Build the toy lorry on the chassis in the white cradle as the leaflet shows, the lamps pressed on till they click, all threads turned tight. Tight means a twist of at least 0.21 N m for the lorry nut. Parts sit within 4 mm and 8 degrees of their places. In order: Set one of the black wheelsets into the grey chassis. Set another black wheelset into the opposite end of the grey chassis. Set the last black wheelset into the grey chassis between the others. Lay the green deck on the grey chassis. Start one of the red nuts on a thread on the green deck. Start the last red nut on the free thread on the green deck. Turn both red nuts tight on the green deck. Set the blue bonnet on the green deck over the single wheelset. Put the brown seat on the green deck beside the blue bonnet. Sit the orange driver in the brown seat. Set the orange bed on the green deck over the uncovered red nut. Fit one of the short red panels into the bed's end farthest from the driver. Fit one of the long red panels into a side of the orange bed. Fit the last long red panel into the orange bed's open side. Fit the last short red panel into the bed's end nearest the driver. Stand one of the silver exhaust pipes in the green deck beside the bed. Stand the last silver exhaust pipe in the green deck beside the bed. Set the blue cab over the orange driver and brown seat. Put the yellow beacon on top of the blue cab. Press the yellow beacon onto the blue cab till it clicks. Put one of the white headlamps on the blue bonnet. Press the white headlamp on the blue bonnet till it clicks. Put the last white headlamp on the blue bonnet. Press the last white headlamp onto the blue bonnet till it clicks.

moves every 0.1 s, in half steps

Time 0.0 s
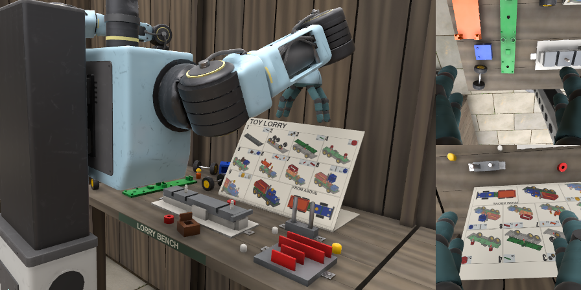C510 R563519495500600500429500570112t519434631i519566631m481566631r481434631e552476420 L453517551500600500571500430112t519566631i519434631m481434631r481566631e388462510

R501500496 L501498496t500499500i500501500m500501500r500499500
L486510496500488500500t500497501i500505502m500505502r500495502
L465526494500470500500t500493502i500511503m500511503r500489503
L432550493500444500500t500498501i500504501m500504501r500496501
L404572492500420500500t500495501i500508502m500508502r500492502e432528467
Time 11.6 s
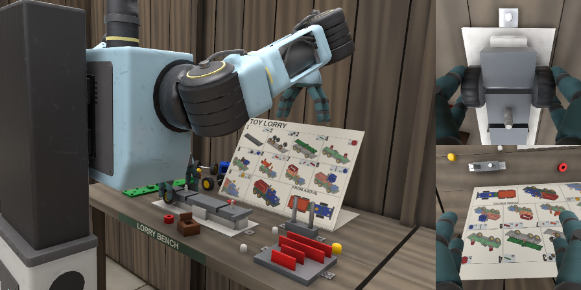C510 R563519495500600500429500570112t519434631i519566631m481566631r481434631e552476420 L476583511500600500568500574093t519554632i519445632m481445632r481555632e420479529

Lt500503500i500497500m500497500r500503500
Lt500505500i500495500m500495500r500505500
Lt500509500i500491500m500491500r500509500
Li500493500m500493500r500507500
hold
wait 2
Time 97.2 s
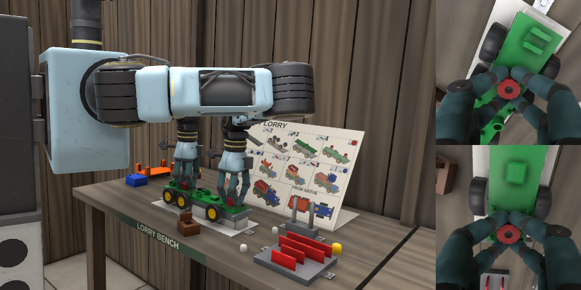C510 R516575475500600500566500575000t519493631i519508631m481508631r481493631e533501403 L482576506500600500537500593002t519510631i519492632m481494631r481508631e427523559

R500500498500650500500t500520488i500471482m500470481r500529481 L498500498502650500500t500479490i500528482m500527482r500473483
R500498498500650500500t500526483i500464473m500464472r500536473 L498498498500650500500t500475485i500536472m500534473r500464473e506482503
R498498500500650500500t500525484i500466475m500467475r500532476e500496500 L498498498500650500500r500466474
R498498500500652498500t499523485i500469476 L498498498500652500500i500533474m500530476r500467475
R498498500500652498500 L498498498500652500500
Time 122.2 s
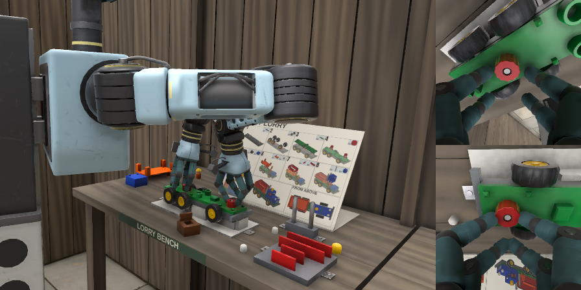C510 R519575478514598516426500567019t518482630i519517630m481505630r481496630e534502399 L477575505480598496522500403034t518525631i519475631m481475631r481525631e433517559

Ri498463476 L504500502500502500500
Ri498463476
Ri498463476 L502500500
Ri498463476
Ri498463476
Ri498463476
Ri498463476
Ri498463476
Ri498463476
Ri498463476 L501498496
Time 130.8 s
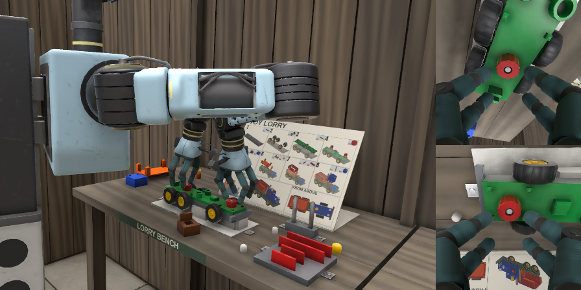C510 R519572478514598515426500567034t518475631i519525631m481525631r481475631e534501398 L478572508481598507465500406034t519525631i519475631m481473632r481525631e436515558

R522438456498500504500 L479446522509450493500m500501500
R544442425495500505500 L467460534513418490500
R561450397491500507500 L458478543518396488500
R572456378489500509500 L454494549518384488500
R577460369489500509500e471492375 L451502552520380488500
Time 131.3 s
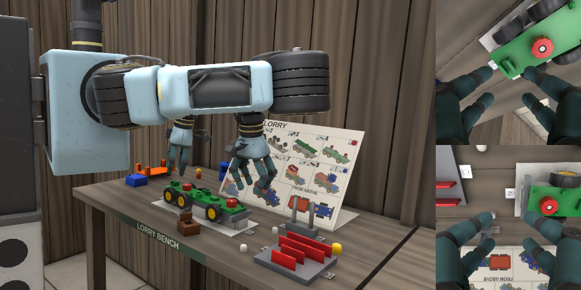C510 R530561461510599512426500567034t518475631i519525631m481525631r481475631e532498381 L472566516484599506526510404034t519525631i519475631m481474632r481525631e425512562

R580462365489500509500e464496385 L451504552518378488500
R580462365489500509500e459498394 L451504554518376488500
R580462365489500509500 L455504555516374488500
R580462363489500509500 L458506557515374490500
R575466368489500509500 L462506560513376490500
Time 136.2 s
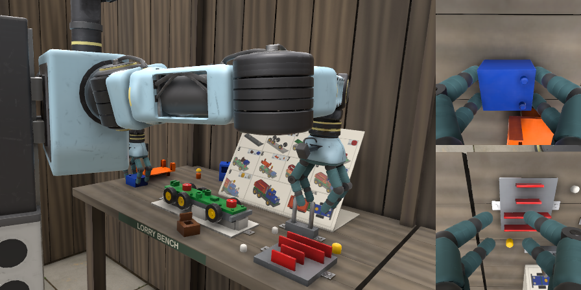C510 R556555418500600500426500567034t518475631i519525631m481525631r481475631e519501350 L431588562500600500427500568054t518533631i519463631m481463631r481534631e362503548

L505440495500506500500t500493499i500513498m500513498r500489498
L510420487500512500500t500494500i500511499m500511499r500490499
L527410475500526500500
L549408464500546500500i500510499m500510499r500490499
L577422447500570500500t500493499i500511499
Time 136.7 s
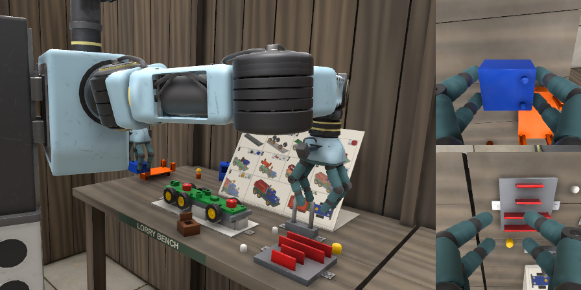C510 R556555418500600500426500567034t518475631i519525631m481525631r481475631e519501350 L435573559500600500436500577055t518534631i519463631m481463631r481535631e361502547

L602442428498594500500m500511499r500489498
L618464408498610502500
L623480391498618500500
L616488378500620500500e657524564
L604490364500622498500
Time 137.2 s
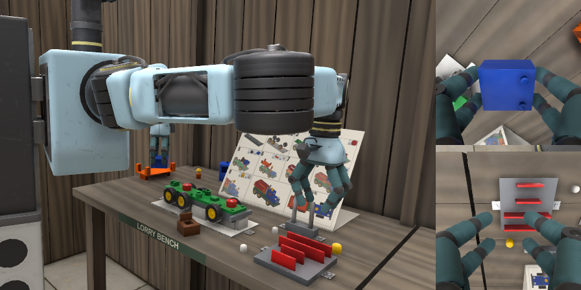C510 R556555418500600500426500567034t518475631i519525631m481525631r481475631e519501350 L458565541499600500504500600055t518534631i519463631m481463631r481535631e385507561

L596490361500624498500
L594492361498626498500
L600492365498628498500
L607492368498628500500e687506469
L613492371498628500500
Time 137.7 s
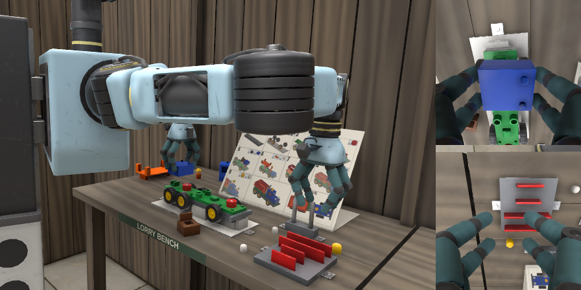C510 R556555418500600500426500567034t518475631i519525631m481525631r481475631e519501350 L479563514499600501580500560055t518534631i519463631m481463631r481535631e421510563

L617494372498628498500
L617492374496628498500
L617492374496628498500
L612494379498624498500
L607498387499616496500
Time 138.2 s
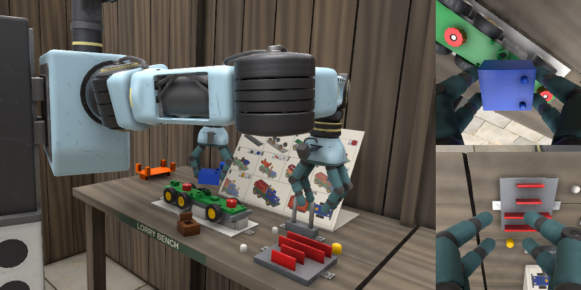C510 R556555417500600500426500567034t518475631i519525631m481525631r481475631e519501350 L503562488498600500597502475055t518534631i519463631m481463631r481535631e454510546

L588512406499596496500
L563532435499568496500
L535540464499540496500
L516530486
hold
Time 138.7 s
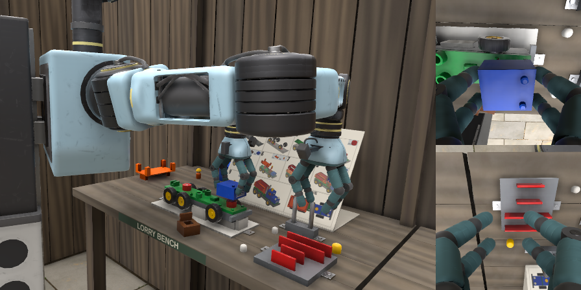C510 R556555417500600500426500567034t518475631i519525631m481525631r481475631e519501350 L516567475499600500574501433055t518534631i519463631m481463631r481535631e465511532

hold
hold
hold
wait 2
L496498503
hold
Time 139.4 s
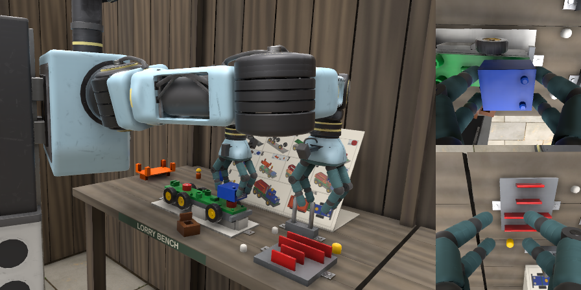C510 R556555417500600500426500567034t518475631i519525631m481525631r481475631e519501350 L516567475500600500574500433055t518534631i519463631m481463631r481535631e465512532

L496498503
hold
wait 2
L496500498500504500500
L497504496502508500500
L495508493502510500500
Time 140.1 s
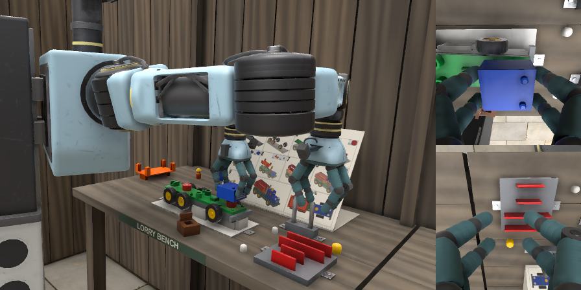C510 R556555417500600500426500567034t518475631i519525631m481525631r481475631e519501350 L516568475500600500572500431055t518534631i519463631m481463631r481535631e465512532

L497510494
L497512496500504500500
L496512499
L496514501
L498514502t500494499m500510499r500490499
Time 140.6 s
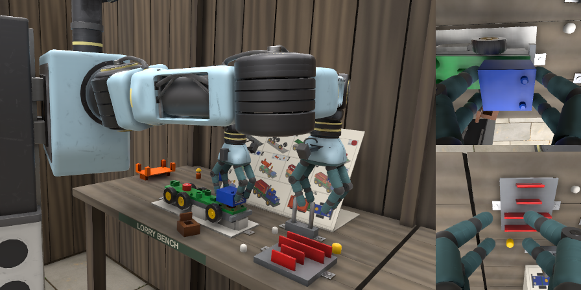C510 R556555417500600500426500567034t518475631i519525631m481525631r481475631e519501350 L516571474500600501571501429055t518534631i519463631m481463631r481535631e465513532

L498514500
L498512500
L498512500
L498512502m500511499r500489499
L498512502
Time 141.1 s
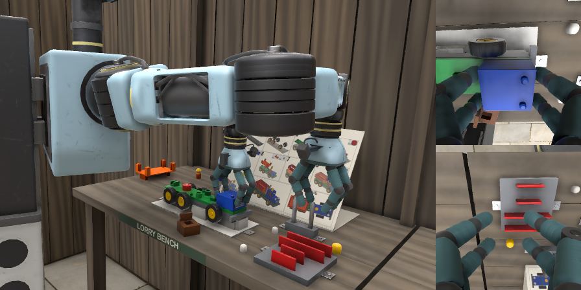C510 R556555417500600500426500567034t518475631i519525631m481525631r481475631e519501350 L516573474500600501571501429055t518534631i519463631m481463631r481535631e465514531

hold
hold
hold
L498498502
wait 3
L496500499t500496499i500507499m500507499r500493499
Lt500499500i500501500m500501500r500499500
L496502499t500502500i500498500m500498500r500502500
Lt500504500i500496500m500496500r500504500
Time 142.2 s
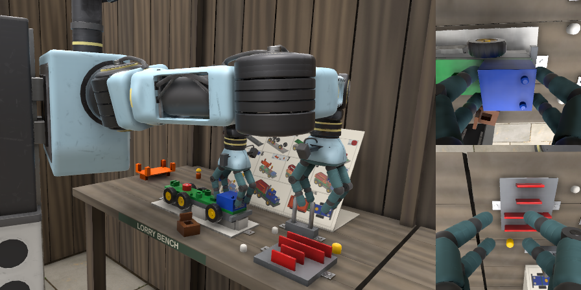C510 R556555417500600500426500567034t518475631i519525631m481525631r481475631e519501350 L516574474500600501571501429059t518536631i519461631m481462631r481537631e465514531

Lt500509500i500492500m500492500r500508500
Li500493500r500508500
Li500497500m500496500r500505500
Lm500499500
L498498502
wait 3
L498492502
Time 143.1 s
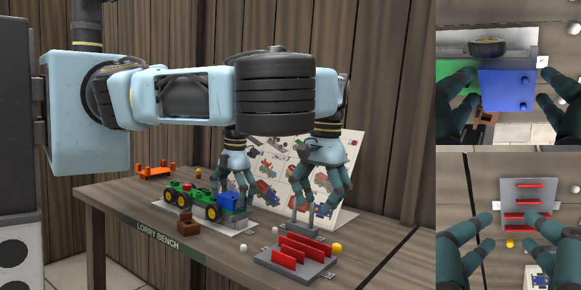C510 R556555417500600500426500567034t518475631i519525631m481525631r481475631e519501350 L516574474500600501571501429073t518544631i519455631m481455631r481544631e465515531

L498480502
L498468500
L496460499
L496462499
L498472502
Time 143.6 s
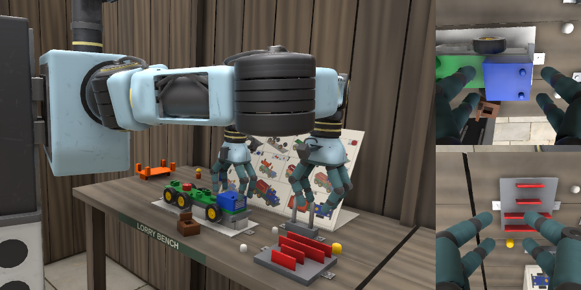C510 R556555417500600500426500567034t518475631i519525631m481525631r481475631e519501350 L516568474500600501571501429073t518544631i519455631m481455631r481544631e465512532

hold
hold
hold
hold
L490482497500492500500t500494500i500509500m500509500r500491500
L481466494498482498500i500511500m500511500r500490500
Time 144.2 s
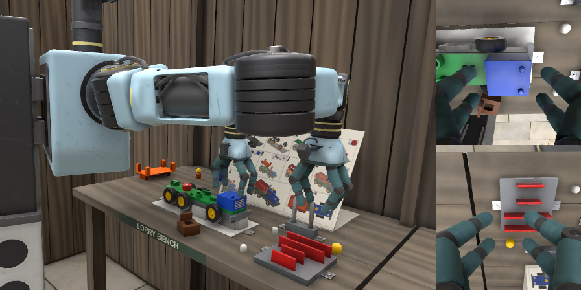C510 R556555417500600500426500567034t518475631i519525631m481525631r481475631e519501350 L516566474500600501571501430070t518543631i519457631m481457631r481542631e465511532

L461464487494454497500t500494500i500505500m500505500r500495500
L442474481490428497500t500495501i500505500m500505500r500495500
L427490475486408498500t500499501i500501500m500501500r500499500
L417500471484396498500t500494500i500510499m500510499r500490499
L413510471482390502500t500497500i500502500m500502500r500498500
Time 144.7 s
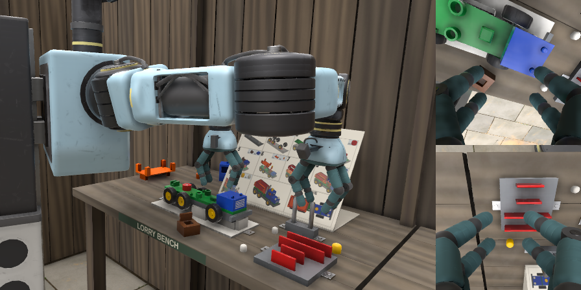C510 R556555417500600500426500567034t518475631i519525631m481525631r481475631e519501350 L505562470503600495596495471054t518536632i519466631m481466631r481534631e462511537

L411518471481388504500t500493499i500510499m500510499r500490499
L415536471481394506500t500500499i500498500m500498500r500503500
L423556472481406506500t500501500
L442568481485430506500
L463568487489456505500
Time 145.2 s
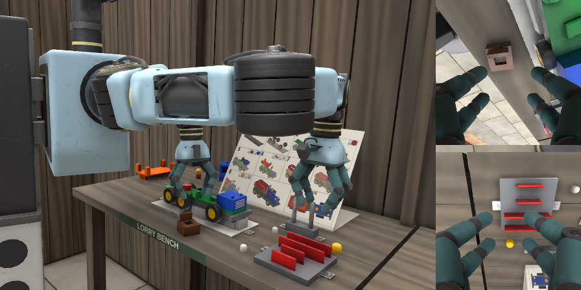C510 R556555417500600500426500567034t518475631i519525631m481525631r481475631e519501350 L490570464508599486592498540049t518533631i519468631m481468631r481533631e456519542

L481550494
hold
hold
L496502501
hold
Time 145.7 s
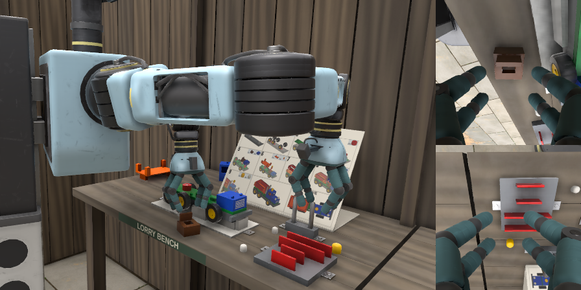C510 R556555417500600500426500567034t518475631i519525631m481525631r481475631e519501350 L487576463508598485588500548050t518534631i519467631m481467631r481533631e455523543

hold
L500518502
L500538502
L500556502
L498558502
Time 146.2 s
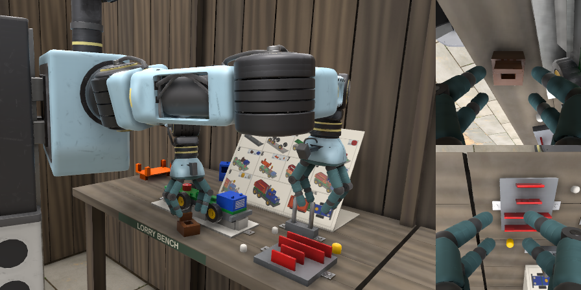C510 R556555417500600500426500567034t518475631i519525631m481525631r481475631e519501350 L488581463508598485588500548050t518534631i519467631m481467631r481533631e454525542

L496552501
L498542502
L498528502
L498512500
hold
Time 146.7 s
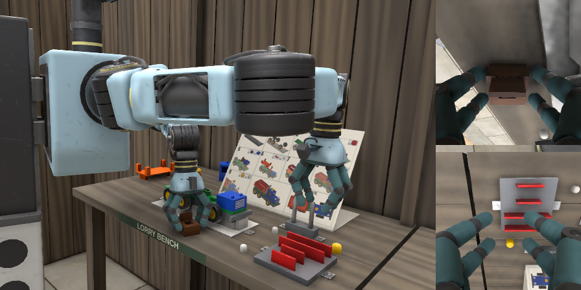C510 R556555417500600500426500567034t518475631i519525631m481525631r481475631e519501350 L488589463508598485588500548050t518534631i519467631m481467631r481533631e453529542

hold
Lt500495500i500505500m500505500r500495500
hold
Lt500495500i500505500m500505500r500495500
Lt500499500i500501500m500501500r500499500
Lt500492498i500512497m500512497r500488497
Lt500485495i500524493m500523493r500477493
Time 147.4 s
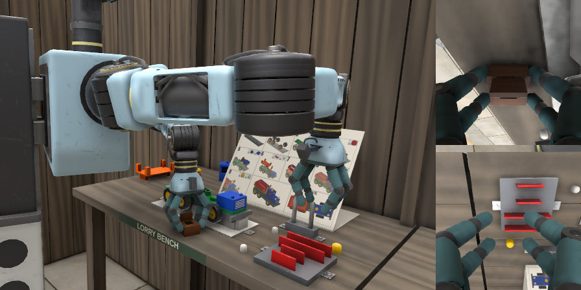C510 R556555417500600500426500567034t518475631i519525631m481525631r481475631e519501350 L488589463508598485588500548042t518529631i519471631m481471631r481529631e453529542

Lt500481494i500529490m500528490r500472490
Lt500483495i500526491m500526491r500474491
L498494502t500485496i500525492m500525492r500476493
L498476502t500486497i500523493m500523493r500478494
L500454502t500487497r500479494
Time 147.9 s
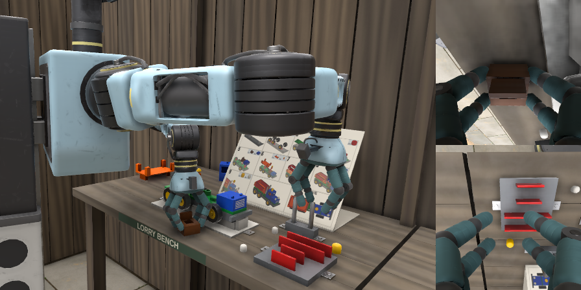C510 R556555417500600500426500567034t518475631i519525631m481525631r481475631e519501350 L488588463508598485588500548040t518527630i519472631m481472631r481528630e453528542

L501430506500498500500i500522494m500522494
L507412511500496500500t500487497r500480494
L515400524500490500500m500521494
L527396542500484500500t500488497i500521494
L546402568502474500500
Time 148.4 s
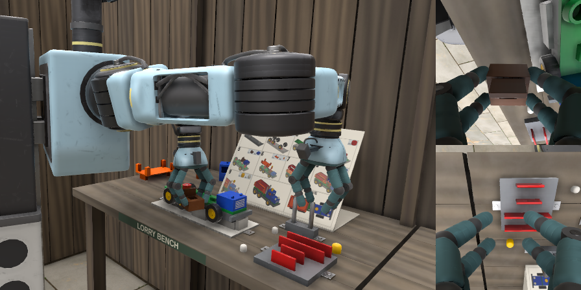C510 R556555417500600500426500567034t518475631i519525631m481525631r481475631e519501350 L490571467509598485585500552040t518528630i519472631m481472631r481528630e453521544

L559418588502468500500
L565452595500464500500
L559490588500466500500
L542528564500476500500
L523550539500486498500
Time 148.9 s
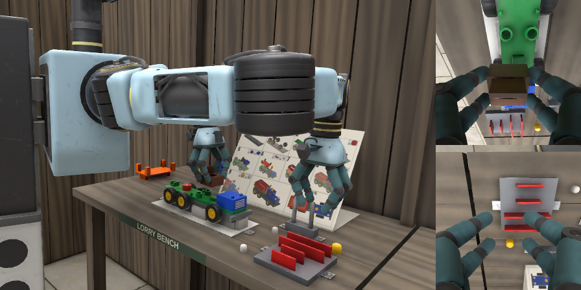C510 R556555417500600500426500567034t518475631i519525631m481525631r481475631e519501350 L502563484511599487572501569040t518528630i519472631m481472631r481528630e448516550

L510544517
L501526508
hold
hold
hold
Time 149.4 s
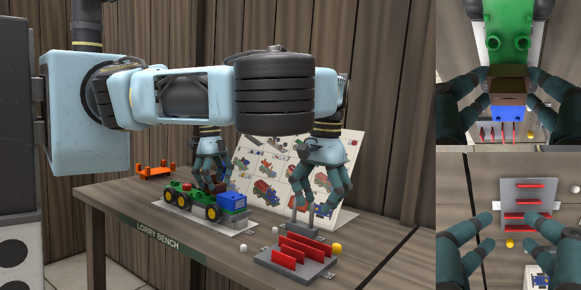C510 R556555417500600500426500567034t518475631i519525631m481525631r481475631e519501350 L503569486513598488570500571040t518528630i519472631m481472631r481528630e447519551

L498500500
L498502500
L498506500498500500500
L498508500
L498510500
L498512500498500500500
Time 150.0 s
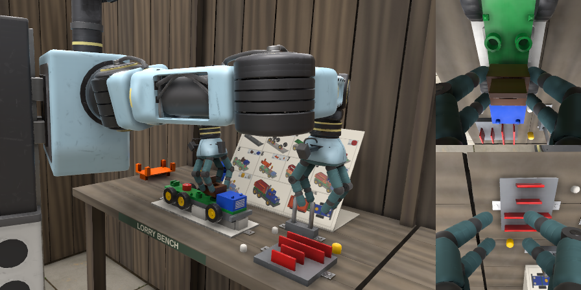C510 R556555417500600500426500567034t518475631i519525631m481525631r481475631e519501350 L504570486512598487570500571040t518528630i519472631m481472631r481528630e446519551

L498512502
L498512502
L498512502
L496512499
L496512499
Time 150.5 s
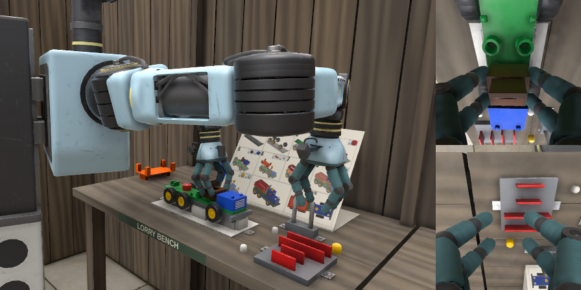C510 R556555417500600500426500567034t518475631i519525631m481525631r481475631e519501350 L504573486512598486570501571040t518528630i519472631m481472631r481528630e446521551

L498512500
L498512502
L498510502
Le500498500
hold
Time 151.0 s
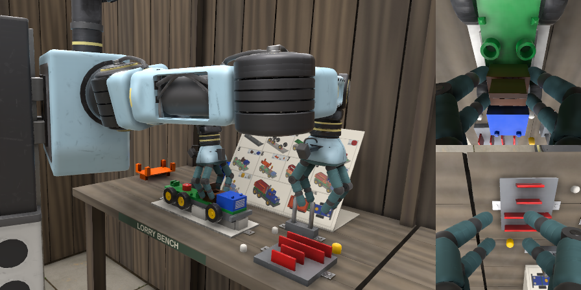C510 R556555417500600500426500567034t518475631i519525631m481525631r481475631e519501350 L504575486512598486570501571040t518528630i519472631m481472631r481528630e446522551

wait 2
Lt500491498i500516496m500516496r500485496
Lt500497499i500505499m500505499r500495499
Lt500501500i500499500m500499500r500501500
Lt500503500i500497500m500497500r500503500
Lt500505500i500495500m500495500r500505500
Lt500508500i500492500m500492500r500508500
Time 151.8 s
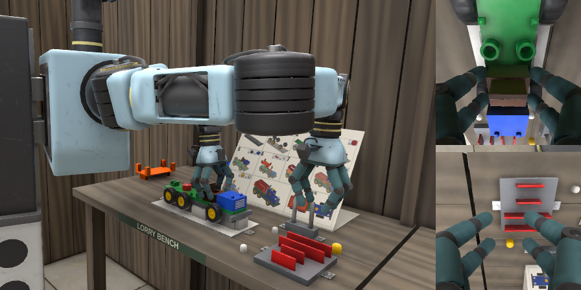C510 R556555417500600500426500567034t518475631i519525631m481525631r481475631e519501350 L504575486512598486570501571048t518532630i519468631m481468631r481532631e446521551

Li500494500r500506500
Lm500496500
L498498500
Lt500500501
hold
L498496500
L498494502
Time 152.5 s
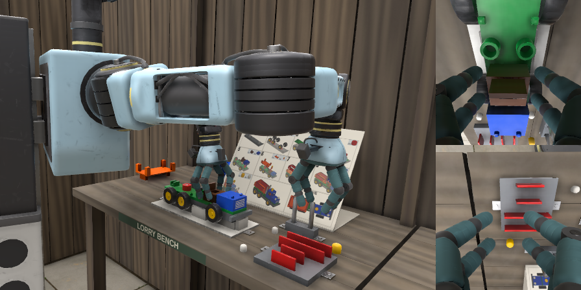C510 R556555417500600500426500567034t518475631i519525631m481525631r481475631e519501350 L504575486512598486570501571058t518537631i519463631m481463631r481537630e446521551

L496480501
L496464501
L498448500
L498444500
L498458500
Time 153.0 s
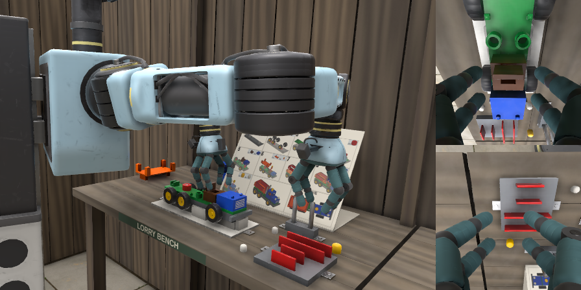C510 R556555417500600500426500567034t518475631i519525631m481525631r481475631e519501350 L504567486513598487570501571058t518537631i519463631m481463631r481537630e446518551

hold
hold
hold
hold
L497478506t500494500i500506501m500506501r500494501
L496460516t500488500i500512501m500512501r500488501
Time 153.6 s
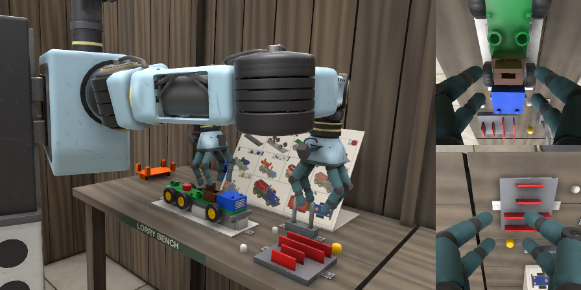C510 R556555417500600500426500567034t518475631i519525631m481525631r481475631e519501350 L504565486512598487570501571056t518536631i519464631m481464631r481536631e447517551

L492458545t500497500i500505500m500505500r500495500
L486472577502500502500t500488497i500520495m500519495r500480495
L484492613502498502500t500496499i500506499m500506499r500495499
L481506637504498502500t500486497i500518495m500518495r500482495
L479514653t500502501i500497502m500497502r500503502
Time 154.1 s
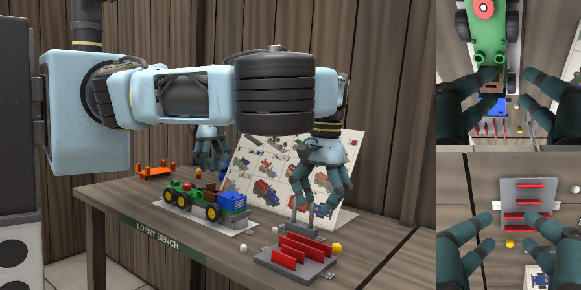C510 R556555417500600500426500567034t518475631i519525631m481525631r481475631e519501350 L502560502512598487570501572026t518522630i519481629m481480629r481519629e436514558

L476518658504498502500t500503501i500494502m500495502r500506502
L478518660504498502500t500505502r500509503
L478518660504498502500m500495501
L478518660504498502500
L476518660506498503500e444486511
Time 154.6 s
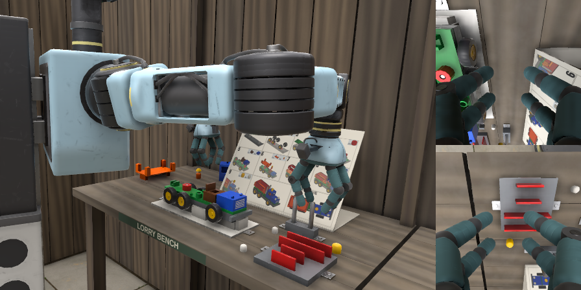C510 R556555417500600500426500567034t518475631i519525631m481525631r481475631e519501350 L497563534510599489569501572033t518525631i519475631m481476631r481525631e419514563

L476516660506498503500e459490507
L478516660506498503500e471492504
L478516658
L478518658506498503500
L479520651
